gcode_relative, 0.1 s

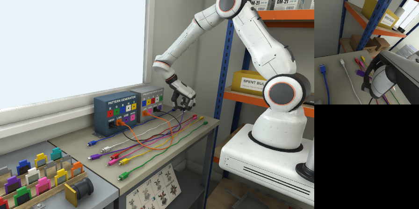R 535 -181 55, 8 -8 -99, -81 -58 -2, 0, tips 25 55 154, 26 77 156, 9 65 89, -14 61 79, -31 59 72. Base. Camera 6 783 427, 56 -77 -30, -79 -61 6

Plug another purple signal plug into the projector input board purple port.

G91 G1 X-1.2 Y3.0 Z1.9 A-0.1 B-0.2 C4.1 S0.0
